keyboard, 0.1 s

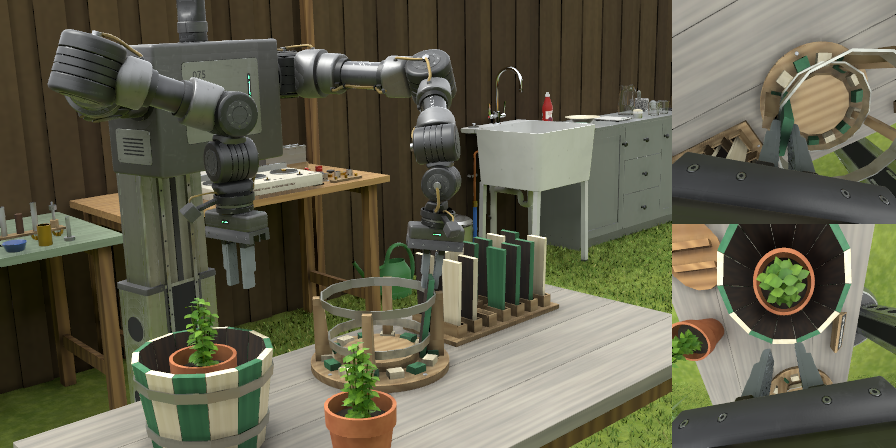R -182 408 1418, 1 100 0, -76 1 66, 30. L 172 507 1686, -13 99 0, -99 -13 -1, 11. Base. Camera 684, -1 22 98, 100 4 0

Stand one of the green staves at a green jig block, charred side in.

L> s1 z13
